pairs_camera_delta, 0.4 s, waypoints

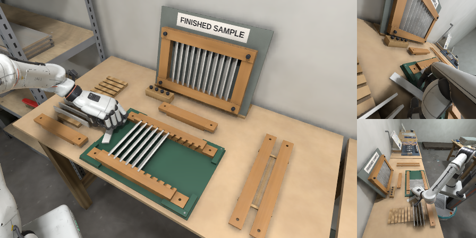R -275 30 999, 9 73 67, 100 -3 -9, 21, tips 23 37 154, 24 96 156, 9 62 106, -14 57 94, -30 55 85. Base. Camera 736, 0 -70 -71

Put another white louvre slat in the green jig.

position x=+1 y=+1 z=+1 rotation rx=+0.4 ry=+0.0 rz=+0.7 grip=-5 thumb thumb_x=+1 thumb_y=+4 thumb_z=+0 index index_x=+1 index_y=-5 index_z=+0 middle middle_x=+0 middle_y=+0 middle_z=+0 ring ring_x=+0 ring_y=+0 ring_z=+0 little little_x=+0 little_y=+0 little_z=-1 | base forward=+0 left=+0 turn_left=+0.0
